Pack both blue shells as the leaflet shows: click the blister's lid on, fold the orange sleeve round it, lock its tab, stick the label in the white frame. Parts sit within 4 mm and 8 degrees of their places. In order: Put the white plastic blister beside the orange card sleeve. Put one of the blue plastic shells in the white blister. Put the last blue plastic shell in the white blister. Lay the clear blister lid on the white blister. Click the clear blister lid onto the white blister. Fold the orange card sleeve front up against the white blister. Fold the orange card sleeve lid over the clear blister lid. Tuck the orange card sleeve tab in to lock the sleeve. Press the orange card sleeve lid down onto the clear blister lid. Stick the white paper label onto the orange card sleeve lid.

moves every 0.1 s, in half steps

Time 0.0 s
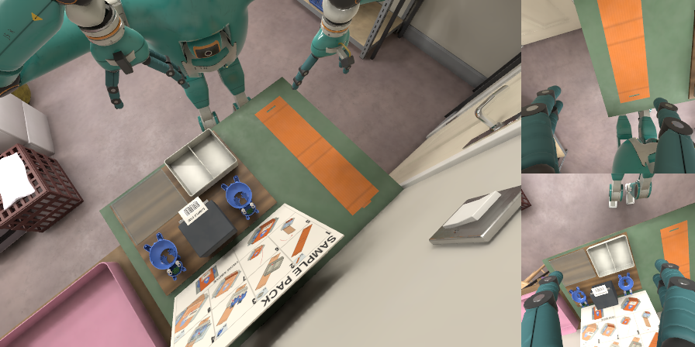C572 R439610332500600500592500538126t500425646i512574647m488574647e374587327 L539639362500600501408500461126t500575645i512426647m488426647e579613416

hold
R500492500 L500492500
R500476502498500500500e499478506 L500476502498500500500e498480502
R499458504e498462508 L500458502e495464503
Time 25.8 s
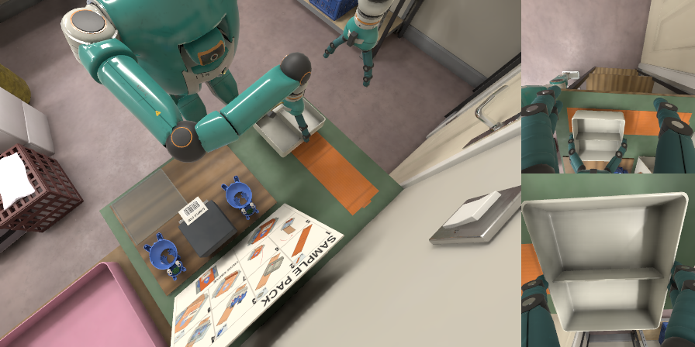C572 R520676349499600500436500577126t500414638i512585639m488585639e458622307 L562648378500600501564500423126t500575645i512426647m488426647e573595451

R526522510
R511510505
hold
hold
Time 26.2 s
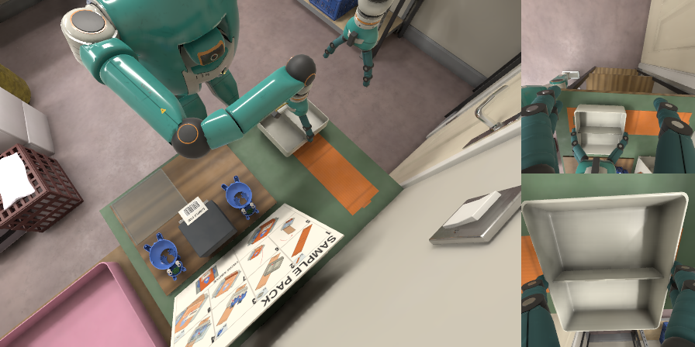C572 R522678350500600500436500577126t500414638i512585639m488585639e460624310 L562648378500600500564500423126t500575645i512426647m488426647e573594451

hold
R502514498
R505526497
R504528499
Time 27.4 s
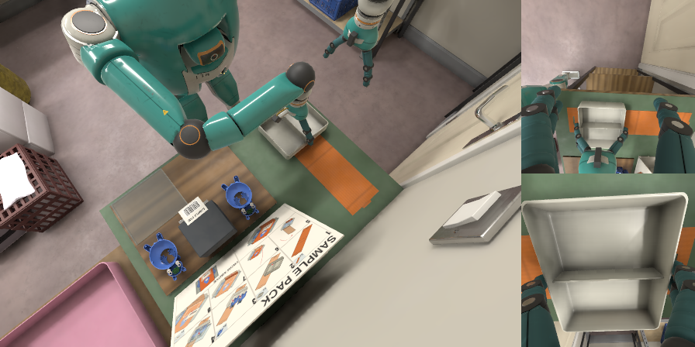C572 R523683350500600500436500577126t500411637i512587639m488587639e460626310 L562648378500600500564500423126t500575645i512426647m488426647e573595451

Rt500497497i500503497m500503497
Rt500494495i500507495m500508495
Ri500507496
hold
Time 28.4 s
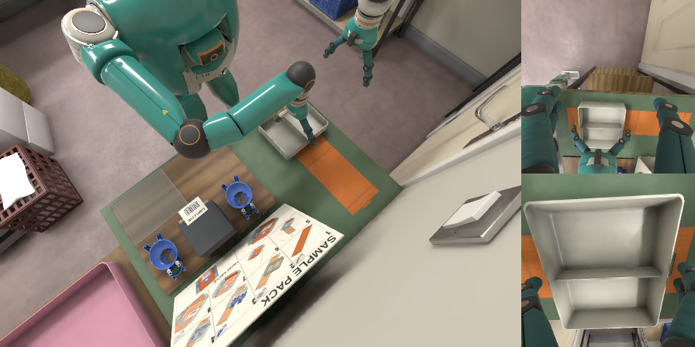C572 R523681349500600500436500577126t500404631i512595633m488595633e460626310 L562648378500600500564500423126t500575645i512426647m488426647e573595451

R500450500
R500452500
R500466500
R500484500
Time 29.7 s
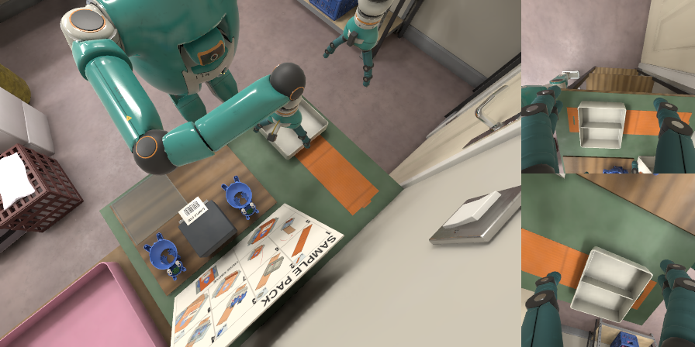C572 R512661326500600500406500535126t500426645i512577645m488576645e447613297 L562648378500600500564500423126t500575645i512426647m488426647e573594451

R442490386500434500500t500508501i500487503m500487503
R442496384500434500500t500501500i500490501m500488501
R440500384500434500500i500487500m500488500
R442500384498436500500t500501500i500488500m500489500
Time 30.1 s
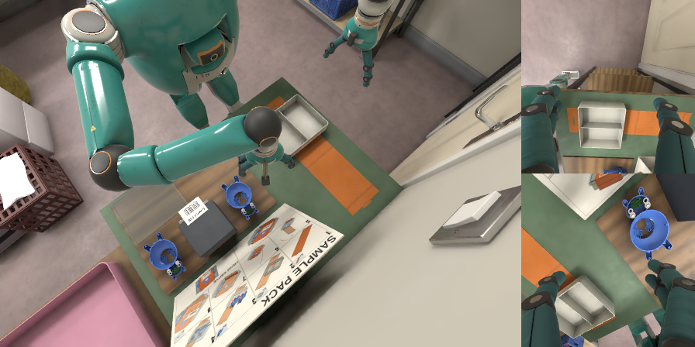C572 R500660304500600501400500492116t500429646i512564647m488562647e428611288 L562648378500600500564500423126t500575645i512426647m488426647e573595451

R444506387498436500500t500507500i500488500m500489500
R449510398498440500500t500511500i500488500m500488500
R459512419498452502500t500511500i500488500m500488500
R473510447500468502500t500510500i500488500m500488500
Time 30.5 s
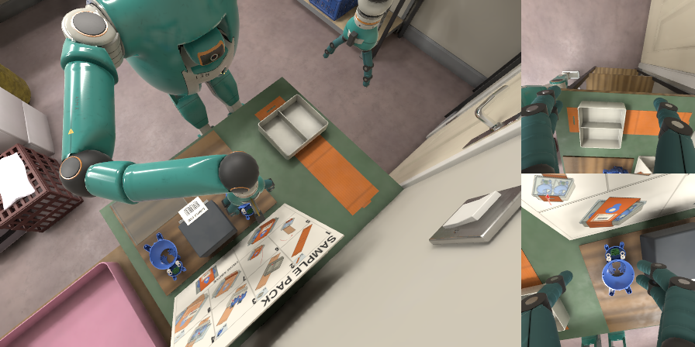C572 R489662280500600500414500449088t500441646i512547647m488547647e416610285 L562648378500600500564500423126t500575645i512426647m488426647e573594451

R487506475500484500500t500509500i500488500m500488500
R496502491t500509500i500495500m500495500
Rt500510500i500495500m500495500
Rt500511500i500497500m500497500
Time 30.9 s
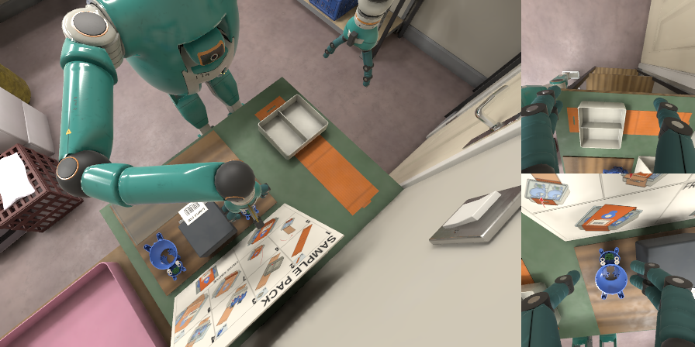C572 R488663278500600500416500446069t500452646i512538647m488538647e414611285 L562648378500600500564500423126t500575645i512426647m488426647e573594451

Rt500511500
Rt500499500i500499500m500499500
Rt500503499i500495499m500495499
R500502502t500504500i500499500m500499500
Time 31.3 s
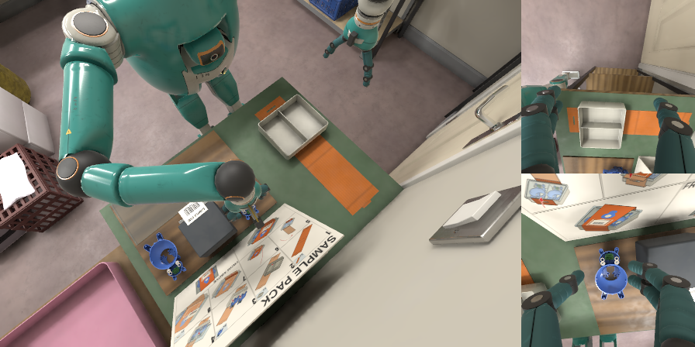C572 R488663278500600500416500446060t500458646i512535646m488535646e414611285 L562648378500600500564500423126t500575645i512426647m488426647e573594451

R500518502t500506500i500497500m500497500
R498538500t500503500i500501500m500501500
R498548500i500501500m500501500
R498548500t500501500
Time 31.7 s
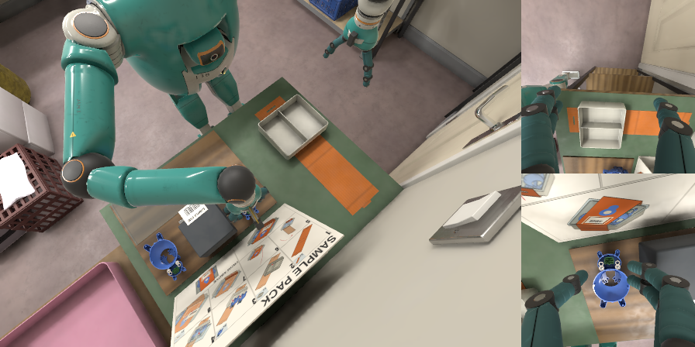C572 R487671278500600500416500446055t500462646i512535646m488535646e413614285 L562648378500600500564500423126t500575645i512426647m488426647e573595451

R498544502
R500540502
R500536500
R500530500
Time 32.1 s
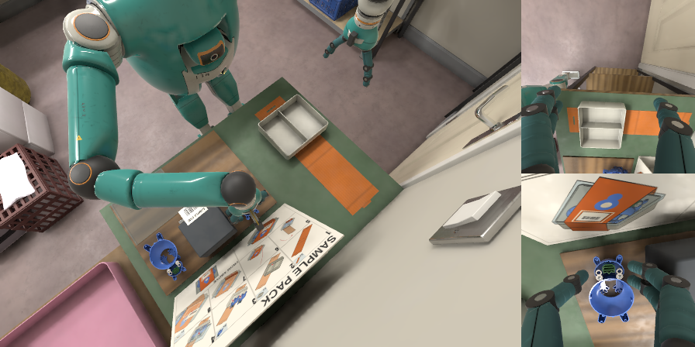C572 R487679279500600500416500446055t500463646i512535646m488535646e413618285 L562648378500600500564500423126t500575645i512426647m488426647e573595451

R500516500
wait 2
R500500500t500504500i500496500m500496500
Rt500505500i500495500m500495500
Rt500505500m500495500
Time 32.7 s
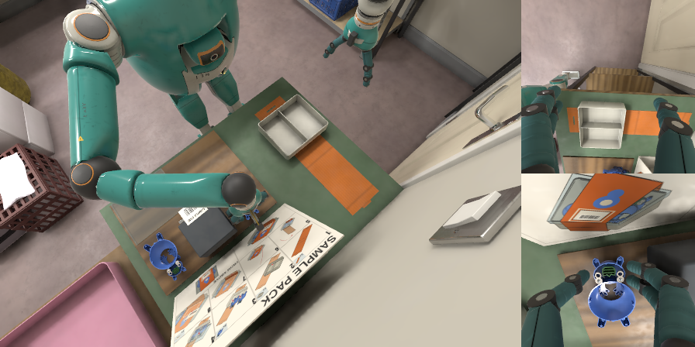C572 R487680279500600500416500446052t500465646i512534646m488534647e413619286 L562648378500600500564500423126t500575645i512426647m488426647e573594451

Rt500505500i500495500m500495500
Rt500505500i500495500m500495500
Rt500506500i500495500m500495500
Rt500506500i500495500m500495500
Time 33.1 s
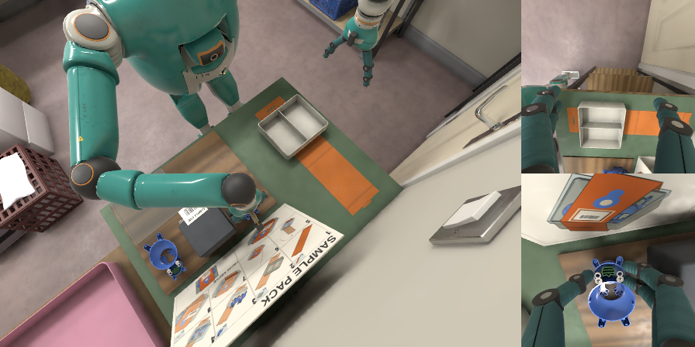C572 R487680279500600500416500446039t500471646i512528647m488527647e413619286 L562648378500600500564500423126t500575645i512426647m488426647e573595451

Rt500501500i500501500m500495500
Rt500503499i500498500m500498500
Rt500508498i500495499m500496499
Rt500512496i500491498m500493498
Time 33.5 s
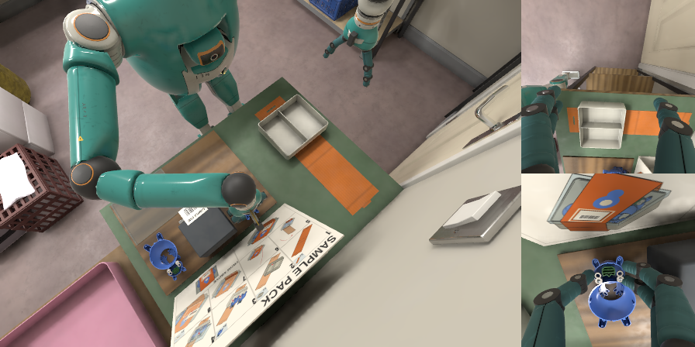C572 R487680279500600500416500446037t500472646i512528647m488526647e413619286 L562648378500600500564500423126t500575645i512426647m488426647e573595451

Ri500491498m500492498
Rt500512497i500490498m500491498
hold
hold
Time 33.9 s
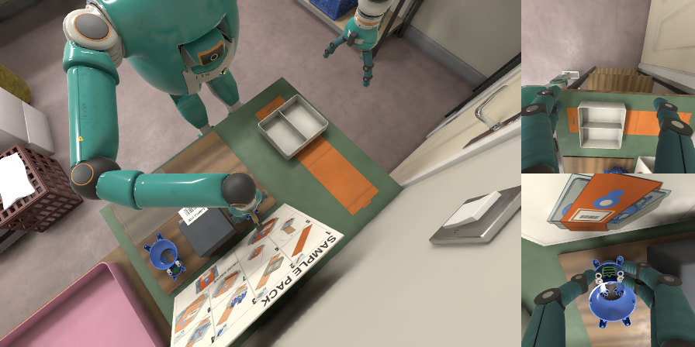C572 R487680279500600500416500446035t500474645i512527647m488526647e413619286 L562648378500600500564500423126t500575645i512426647m488426647e573595451

hold
R500494500
R500472500
R500446500
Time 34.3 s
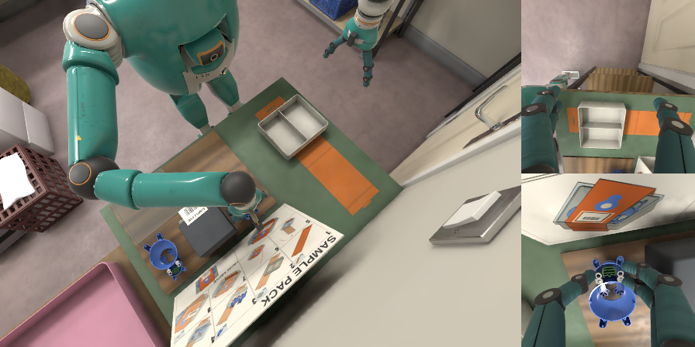C572 R487676278500600500416500446035t500474646i512527647m488526647e413618285 L562648377500600500564500423126t500575645i512426647m488426647e573595451

R502424502
R506414508
R522422530
R541442556500498502500
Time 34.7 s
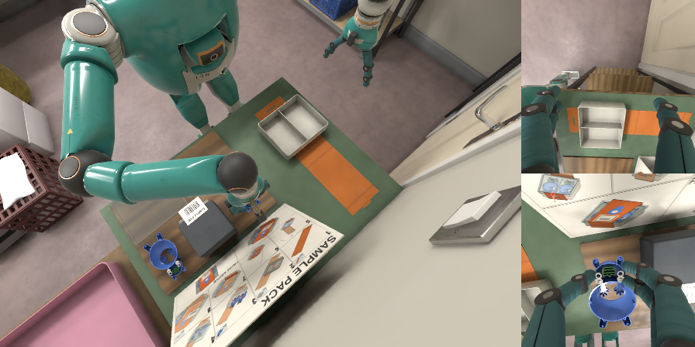C572 R491659283500600500416500446035t500474646i512527647m488526647e415610285 L562648378500600500564500423126t500575645i512426647m488426647e573594451

R560468579500496502500
R571490592500496500500
R576500599
R576500601500496500500
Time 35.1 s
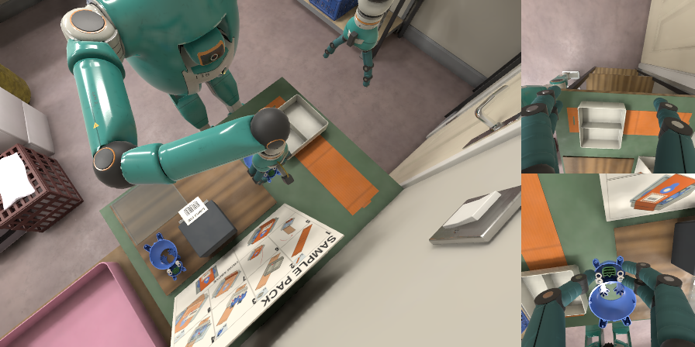C572 R506657303500600500417500444035t500474646i512527647m488526647e431610289 L562648378500600501564500423126t500575645i512426647m488426647e573595451

R578500602
R578502600500496500500
R576502599
R574502599500496498500
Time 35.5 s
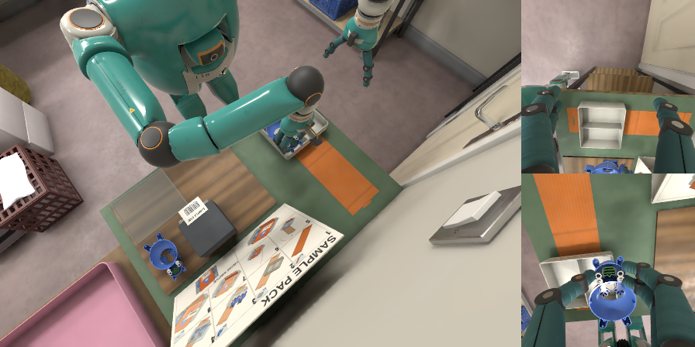C572 R522657325499600499419499441035t500474646i512527647m488526647e451609299 L562648378500600501564500423126t500575645i512426647m488426647e573595451

R569510594
R565522584500496500500
R556534572
R546542562
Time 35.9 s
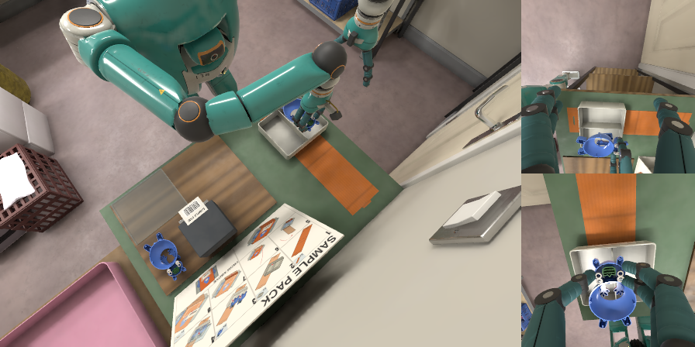C572 R535663343499600499420499440035t500474646i512527647m488526647e466610313 L562648378500600501564500423126t500575645i512426647m488426647e573595451

R533540544500498498500
R524532530
R513520515
hold
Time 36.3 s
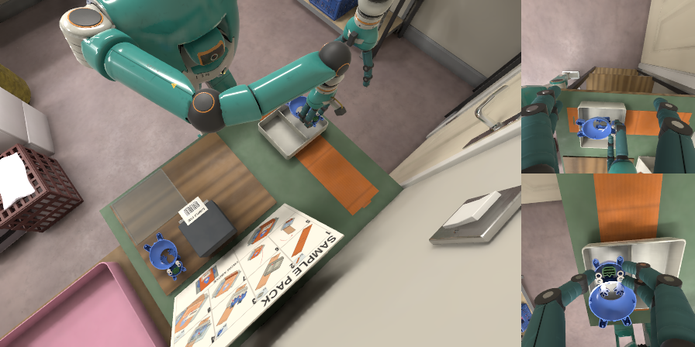C572 R540669349500600500421500439035t500474646i512527647m488526647e471613321 L562648378500600500564500423126t500575645i512426647m488426647e573595451

hold
hold
R500518502497502497500
R501536504493504494500
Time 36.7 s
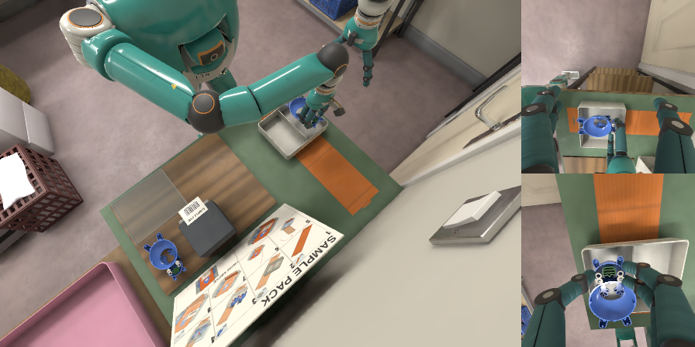C572 R540671349501600498420500440035t500474646i512527647m488526647e471614320 L562648378500600500564500423126t500575645i512426647m488426647e573594451

R502544502
R500544500
R500536500
R500524500
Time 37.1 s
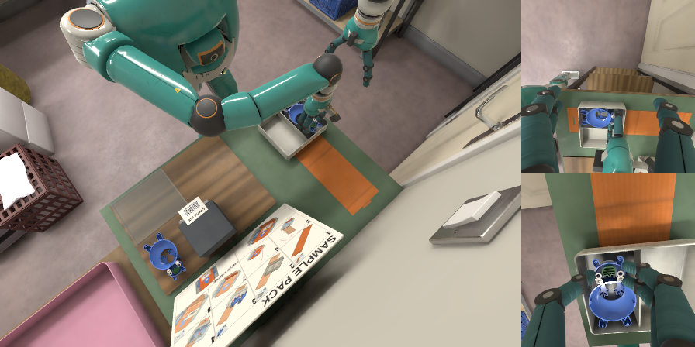C572 R540680349502600497420500440035t500474646i512527647m488526647e470619321 L562648378500600500564500423126t500575645i512426647m488426647e573595451

R500510500
hold
hold
Rt500505499i500495499m500495499
Rt500499500i500499500m500499500
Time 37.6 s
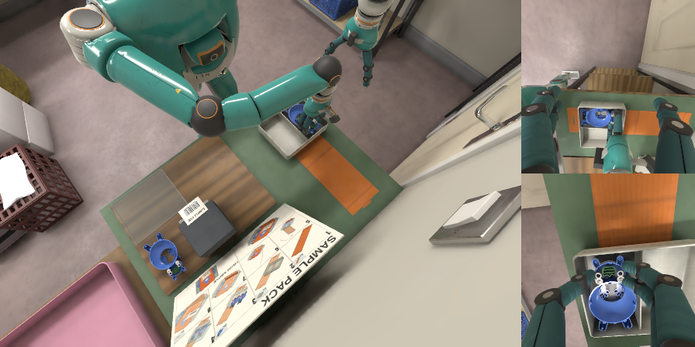C572 R540680349502600497420500440036t500473646i512527647m488526647e470619321 L562648378500600500564500423126t500575645i512426647m488426647e573594451

Rt500499500i500502500m500502500
Rt500498500i500503500m500503500
Rt500498500i500504500m500504500
Rt500498500
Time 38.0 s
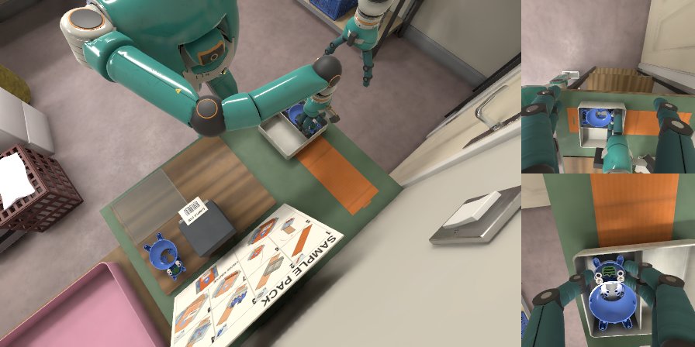C572 R540680349502600497420500440042t500471646i512531647m488529647e470619321 L562648378500600500564500423126t500575645i512426647m488426647e573595451

Rt500498500i500501500
Ri500499500
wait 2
R500484500
R500458500502500500500
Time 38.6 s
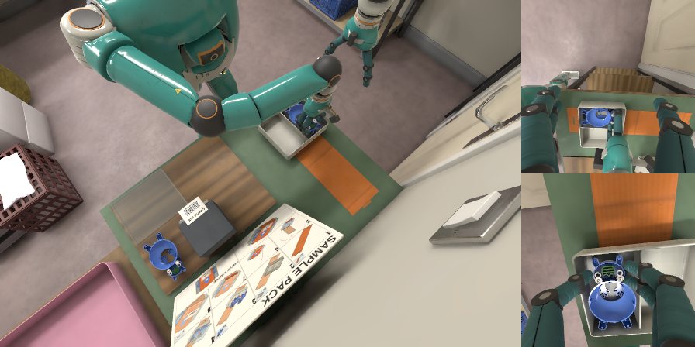C572 R540679349502600497420500440044t500469646i512530647m488530647e470619321 L562648378500600500564500423126t500575645i512426647m488426647e573595451

R492430490503500503500
R475410474505500505500
R452418448
R429452424502498502500
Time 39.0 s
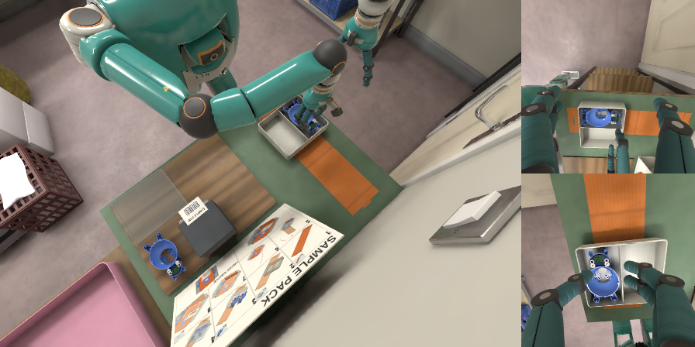C572 R536664345501600499420500440044t500469646i512530647m488530647e466610314 L562648378500600500564500423126t500575645i512426647m488426647e573594451

R416482407502496500500
R411494404
R411500404500498502500
R412500406500498502500
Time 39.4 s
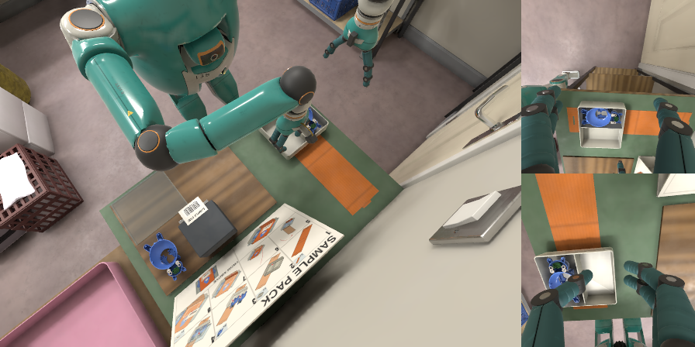C572 R516660323501600500421500438044t500469646i512530647m488530647e446610296 L562648377500600500564500423126t500575645i512426647m488426647e573595451

R412500406502496502500
R412500406
R413502404500498500500
R413500404500498500500
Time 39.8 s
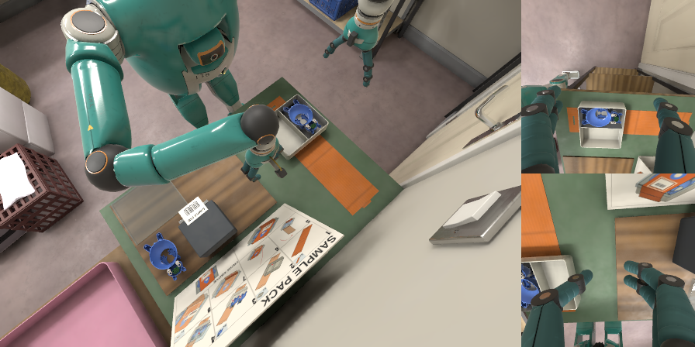C572 R497660302501600500422501437044t500469646i512530647m488530647e424610287 L562648378500600500564500423126t500575645i512426647m488426647e573594451

R412500406500496502500
R412500406
R412502406500498500500
R411500404500498500500
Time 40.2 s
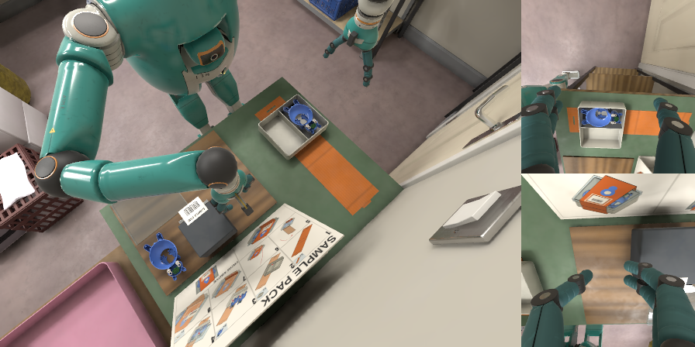C572 R478660281500600500424501435044t500469646i512530647m488530647e403608284 L562648378500600500564500423126t500575645i512426647m488426647e573594451

R413500404
R413500404498498500500
R412500406498496500500
R411500406
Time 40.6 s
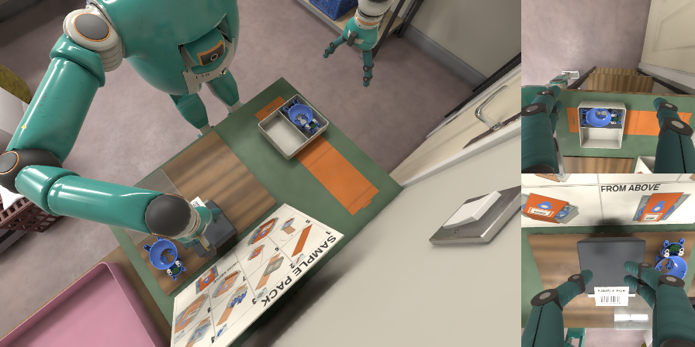C572 R459660260501600500425501434044t500469646i512530647m488530647e388606286 L562648378500600500564500423126t500575645i512426647m488426647e573594451

R412504406500498502500
R418510410500498500500
R431514425498498500500
R450514448498498502500
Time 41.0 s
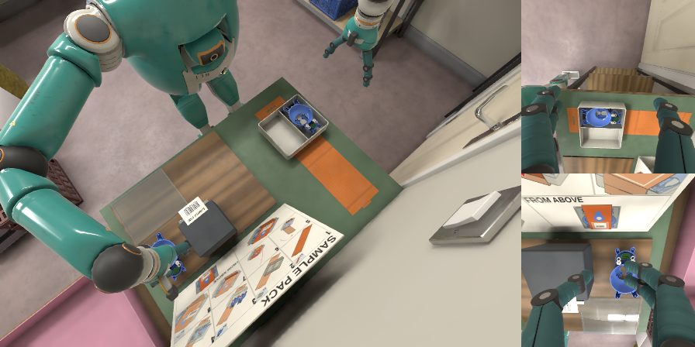C572 R441662241501600501426501432044t500469646i512530647m488530647e382605287 L562648378500600500564500423126t500575645i512426647m488426647e573595451

R470510469
hold
hold
hold
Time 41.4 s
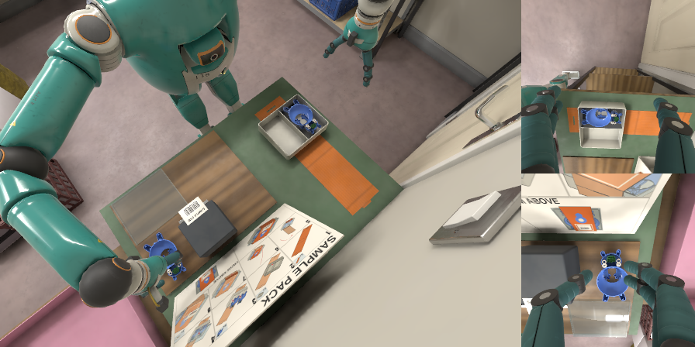C572 R437663237500600500427500432044t500469646i512530647m488530647e382606287 L562648378500600500564500423126t500575645i512426647m488426647e573594451

R500500500
R498510500t500494500i500506500m500506500
R494526501
R491540502
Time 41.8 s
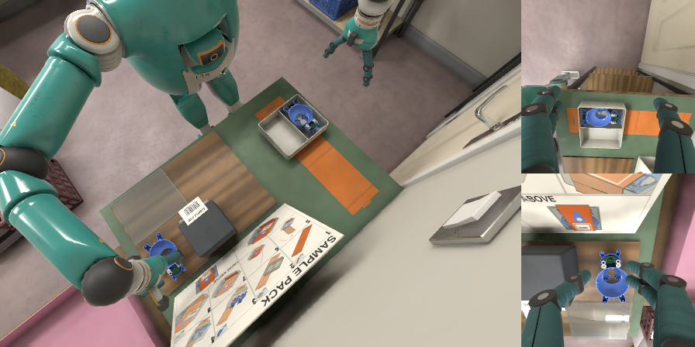C572 R437666237500600500427500432051t500465646i512534647m488534647e381607287 L562648378500600500564500423126t500575645i512426647m488426647e573594451

R492546500
R494546501
R498542500
R498536500
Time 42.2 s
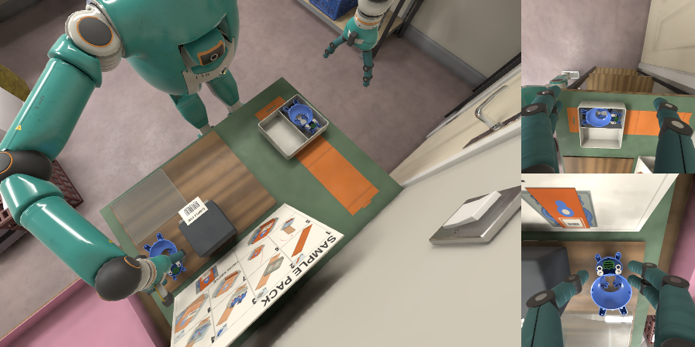C572 R435675237500600500427500432055t500464646i512536647m488536647e381610287 L562648378500600500564500423126t500575645i512426647m488426647e573595451

R500532500
R500524502
R500510500500500498500
hold
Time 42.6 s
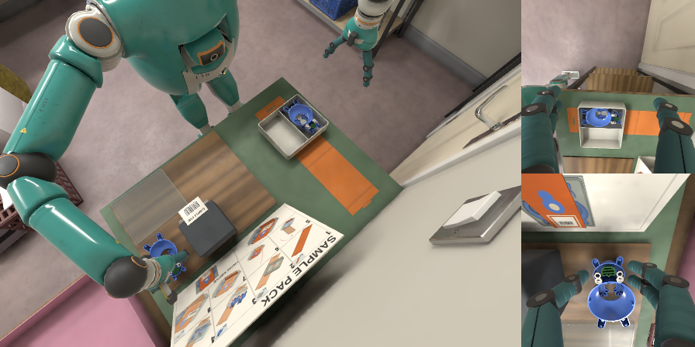C572 R435680237500600500427500432055t500464646i512536647m488536647e381612287 L562648378500600500564500423126t500575645i512426647m488426647e573595451

hold
hold
Rt500505500i500495500m500495500
hold
Rt500505500i500495500m500495500
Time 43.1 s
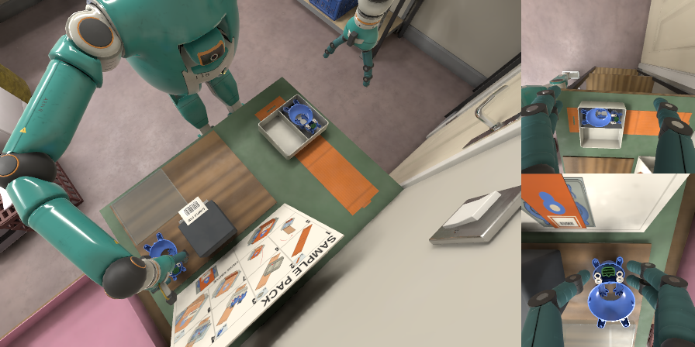C572 R435680237500600500427500432049t500467646i512533647m488533647e381612287 L562648378500600500564500423126t500575645i512426647m488426647e573595451

Rt500506500i500494500m500494500
Rt500506500i500494500m500494500
Rt500506500i500494500m500494500
Rt500501500i500494500m500494500
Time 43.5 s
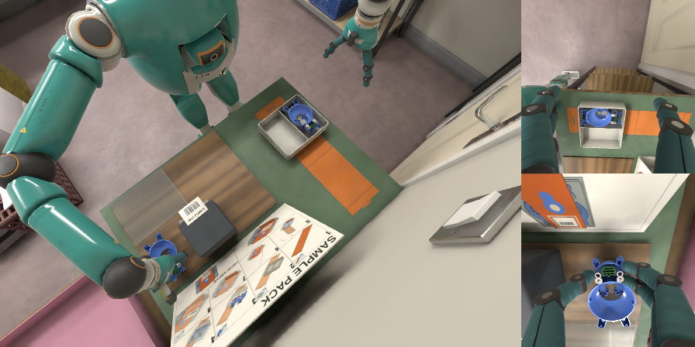C572 R435680237500600500427500432038t500472646i512528647m488527647e381612287 L562648378500600500564500423126t500575645i512426647m488426647e573595451

Rt500504499i500497499m500498499
Rt500508497i500495498m500496498
Rt500513496i500493498m500494498
Rt500513496i500491497m500492498
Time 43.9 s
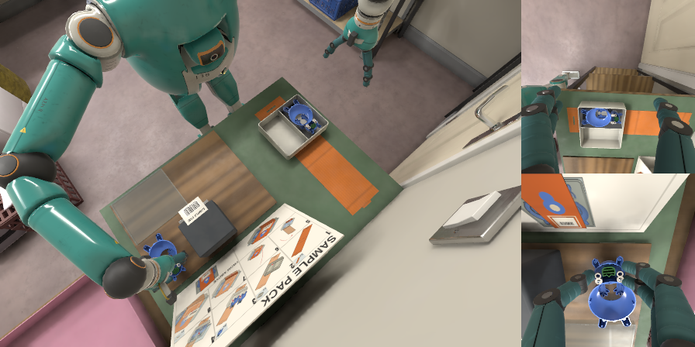C572 R435680237500600500427500432036t500473645i512527647m488526646e381612287 L562648378500600500564500423126t500575645i512426647m488426647e573595451

hold
Rt500511497
Ri500490498
R500484500
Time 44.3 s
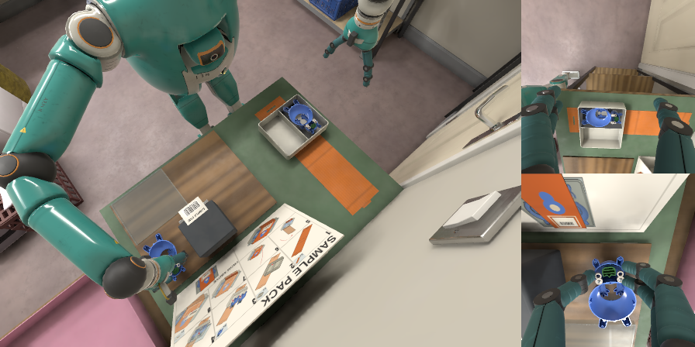C572 R435680237500600500427500432036t500474645i512527647m488526646e381612287 L562648378500600500564500423126t500575645i512426647m488426647e573595451

R500458500
R502432500
R501416504
R514416518e500460500
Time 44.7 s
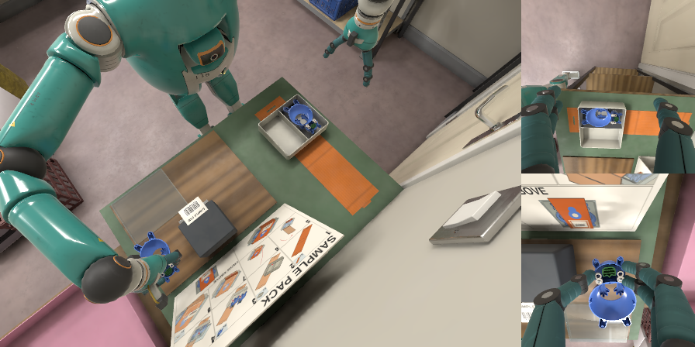C572 R436665238501600500426500432036t500474645i512527647m488526646e380607288 L562648378500600500564500423126t500575645i512426647m488426647e573595451

R538430541
R561454565
R578480583500502500500
R586496593
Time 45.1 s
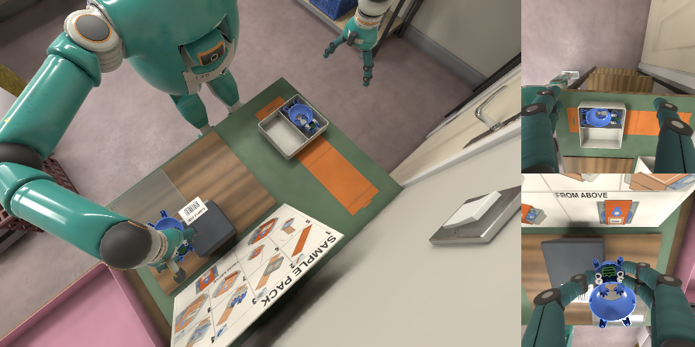C572 R450657253500600499426500433036t500474645i512527647m488526646e382603287 L562648378500600500564500423126t500575645i512426647m488426647e573595451

R585502595502504500500
R586500593
R586500593502502500500
R586500593
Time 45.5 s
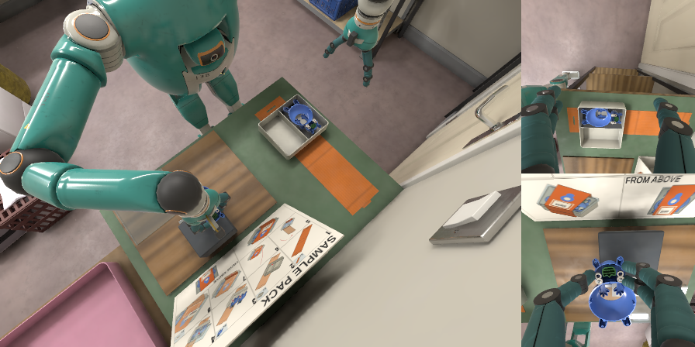C572 R468657274500600500425500434036t500474645i512527647m488526646e393606285 L562648378500600501564500423126t500575645i512426647m488426647e573595451

R586500593502502500500
R586500593
R586500593500502500500e590504502
R588500594500504500500
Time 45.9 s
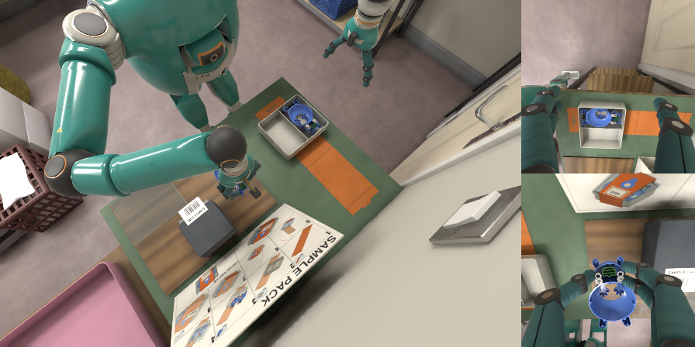C572 R487657294500600500424500435036t500474645i512527647m488526646e411608284 L562648378500600501564500423126t500575645i512426647m488426647e573595451

R586500593
R586500593
R586500593500502498500
R582506590
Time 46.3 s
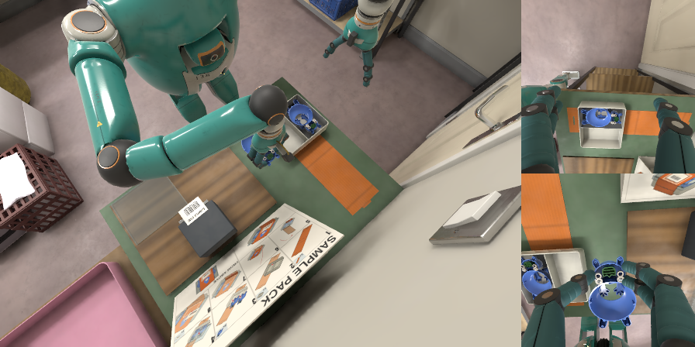C572 R505657315500600500422500437036t500474645i512527647m488526646e433609289 L562648378500600501564500423126t500575645i512426647m488426647e573595451

R575516585500502500500
R567528575
R556540560500502498500
R545544547
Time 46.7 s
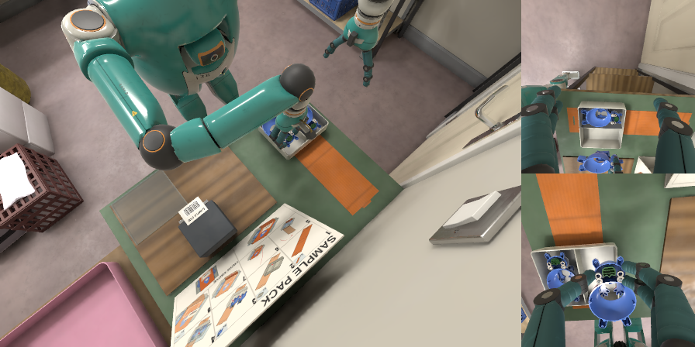C572 R519664330500600500422500438036t500474645i512527647m488526646e450612299 L562648378500600501564500423126t500575645i512426647m488426647e573595451

R533540534500502498500
R520528521
R506514510
R502502502500500500500
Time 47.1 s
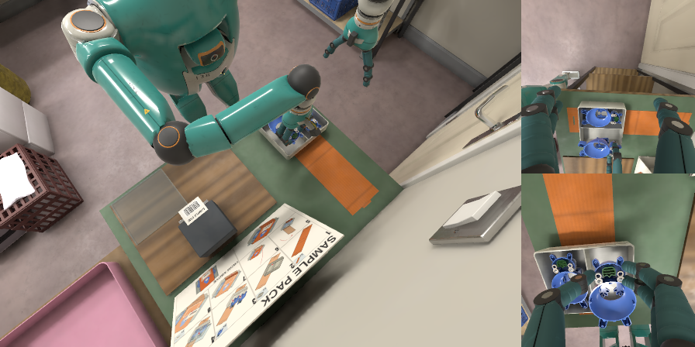C572 R523669334501600500421500438036t500474645i512527647m488526646e455615303 L562648378500600500564500423126t500575645i512426647m488426647e573595451

R500498500
hold
R498510500498502498500
R498526500495504495500
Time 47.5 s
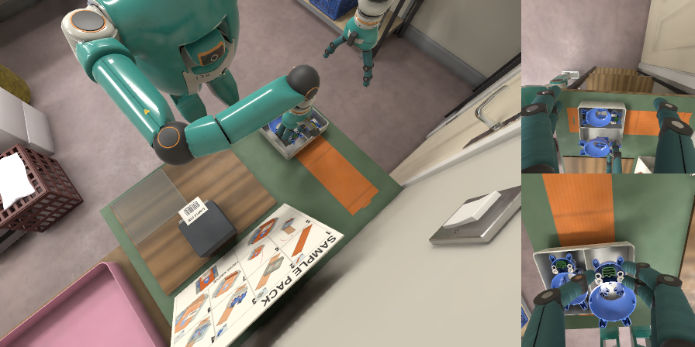C572 R522670334501600499421501439036t500474645i512527647m488526646e455616303 L562648378500600500564500423126t500575645i512426647m488426647e573595451

R498540500495504495500
R498544500497504497500
R500538500
R500526500
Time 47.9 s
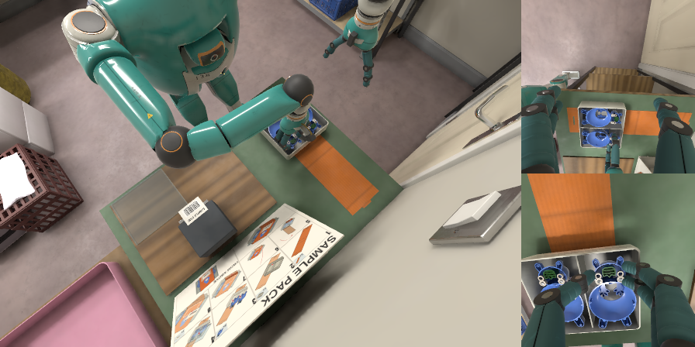C572 R522679334503600497419501441036t500474645i512527647m488526646e454620303 L562648378500600500564500423126t500575645i512426647m488426647e573595451

R500516500
R500508500
hold
hold
Rt500508498i500492498m500494498
